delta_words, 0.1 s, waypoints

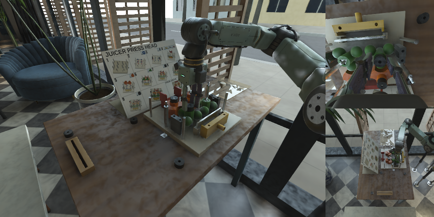R 97 308 507, 0 100 0, -81 1 -59, 39. Base. Camera 422, -1 54 84, 100 1 0

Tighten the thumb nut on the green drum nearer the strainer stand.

R right 1 near 1 ccw 50 B500500500
